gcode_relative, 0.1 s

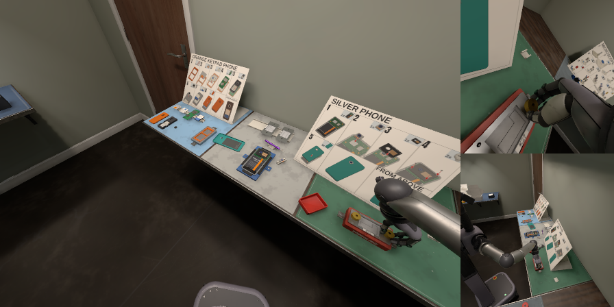R 370 -453 42, 0 0 -100, -41 -91 0, 18, tips 8 24 104, 18 55 105, 3 54 106, -11 48 103. Base. Camera 129 9 587, 67 11 -73, 15 -99 0

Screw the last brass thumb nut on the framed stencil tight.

G91 G1 X-0.1 Y0.0 Z3.1 A0.0 B0.0 C0.6 S21.8
M100 (thumb) -0.3 -1.8 0.2
M100 (index) 0.1 1.5 0.2
M100 (middle) -0.1 1.9 0.2
M100 (ring) 0.0 2.0 0.0
